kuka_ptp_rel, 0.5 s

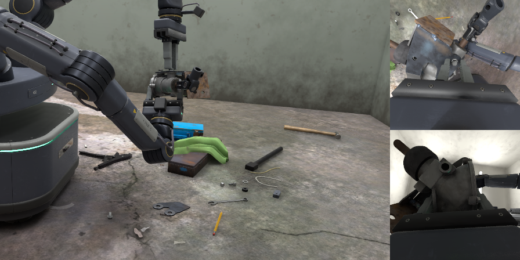R joints 17 104 28 53 -110 -101 18, 528 42 394, 0 66 75, -98 15 -14, 77. L joints -5 49 29 81 -37 57 -160, 539 -11 454, 10 -23 -97, -42 -89 17, 22. Torso joints 10. Camera 612 -1168 612, 1 96 -28, 100 2 9

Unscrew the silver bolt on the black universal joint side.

R: GRIP(67.4)
L: PTP_REL {A1 -0.44, A2 -0.27, A3 -0.76, A4 0.21, A5 0.44, A6 -0.44, A7 2.88}
L: GRIP(0.0)
